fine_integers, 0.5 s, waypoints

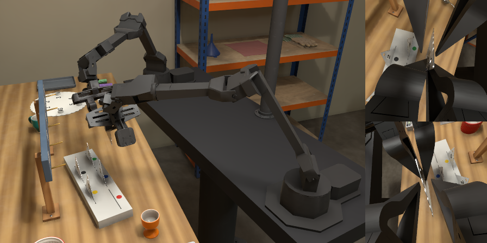R 464 5 183, 0 66 -75, 100 0 -1, 20. L 463 36 169, 0 -57 -82, -100 0 0, 0. Camera 748 990 740, -43 -76 -49, -87 49 1
46414,538,18292,-18042,-17917,-6752,2000,46279,3598,16878,18691,-18738,5879,2

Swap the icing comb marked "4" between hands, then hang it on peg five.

46488,816,17965,-18028,-17917,-6725,0,46479,3719,16787,18741,-18700,5880,0
